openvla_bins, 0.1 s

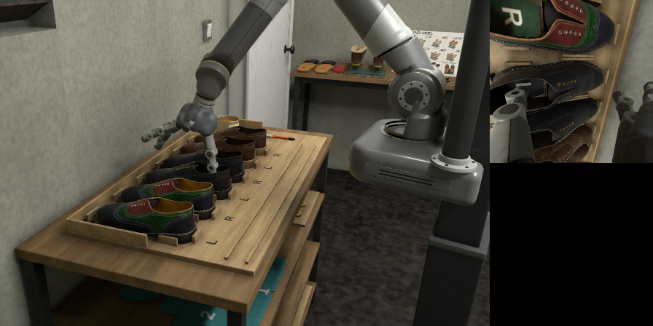R -175 -18 1382, -34 82 46, -88 -45 14, 152, tips 0 -93 176, 30 124 157, 0 90 178, -30 125 157. Base. Camera 641, 2 -92 -39

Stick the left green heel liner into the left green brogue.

127 131 129 128 128 128 255 128 128 128 128 128 128 128 128 128 128 128 128 128 128 128
